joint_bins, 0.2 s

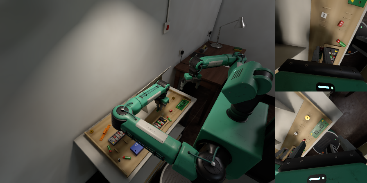R joints 125 79 -107 139 -73 96 -76, 355 -330 196, 1 0 -100, -69 -73 -1, 110. L joints 95 6 -95 101 93 -84 3, 465 -98 94, 1 0 -100, -100 4 -1, 13. Torso joints 526. Camera 137 567 882, 47 -59 -65, -79 -62 -1

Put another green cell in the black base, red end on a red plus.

127 128 127 129 127 127 128 255 126 140 128 138 125 126 63 21 130
